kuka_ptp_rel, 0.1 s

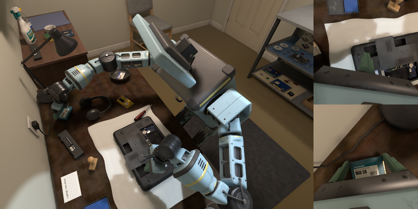R joints 124 33 -104 47 -100 66 56, 744 -419 39, 31 -25 -92, -60 -80 1, 99. L joints 94 54 -47 131 -109 96 41, 479 215 130, 37 -19 -91, -42 -91 1, 0. Torso joints 298. Base. Camera 620 496 923, -36 -55 -75, -85 53 2

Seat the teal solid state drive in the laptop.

R: PTP_REL {A1 2.04, A2 0.15, A3 0.42, A4 0.55, A5 0.19, A6 2.18, A7 -1.28}
R: GRIP(88.9)
